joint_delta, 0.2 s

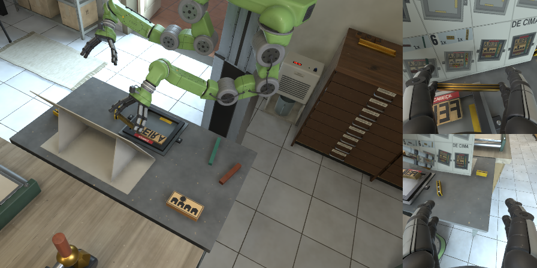R joints 65 -29 96 41 105 -133 62, 419 -450 138, 69 40 -60, 50 -87 0, 126, tips 18 -74 147, 18 74 147, -18 74 146, -18 -74 147. L joints -45 -14 67 61 -7 -93 158, 560 -90 97, 76 2 -65, 0 -100 -3, 126, tips 18 74 147, 18 -74 147, -18 -72 147, -18 67 149. Torso joints 678. Base. Camera 1078 618 1007, -57 -36 -74, -66 74 14

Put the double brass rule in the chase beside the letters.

R501500500500501499500500t500501500i500500500m500500500r500500500 L500502503497506492500500i500501500m500521505r500477504 B499499502
